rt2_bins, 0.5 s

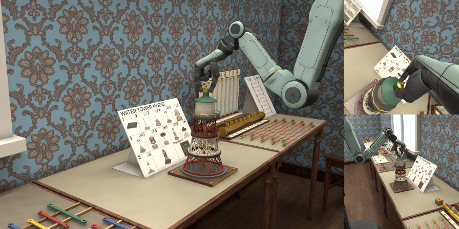R 552 -21 1128, 0 0 -100, 97 24 0, 11, tips 19 35 149, 21 76 151, 8 54 84, -14 50 75. Base. Camera -192 1256 1348, 57 -79 -22, -81 -58 1

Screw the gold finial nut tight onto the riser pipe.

0 128 128 128 128 128 128 246 113 134 128 142 121 128 128 128 128 128 128 128 128 128 128
